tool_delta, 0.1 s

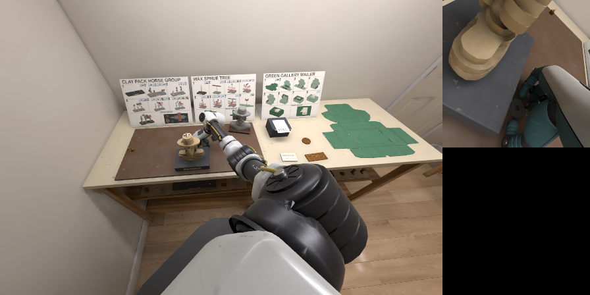R -125 687 569, 0 100 0, -100 0 -8, 23, tips 16 20 106, 17 73 107, 6 43 74, -10 40 66, -21 39 60. Base. Head -45 50. Camera 694, 0 77 64, 100 0 0

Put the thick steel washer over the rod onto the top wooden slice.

R500500501500500500501t500500500i500501501m500500500l500500500 B500500500 E500500
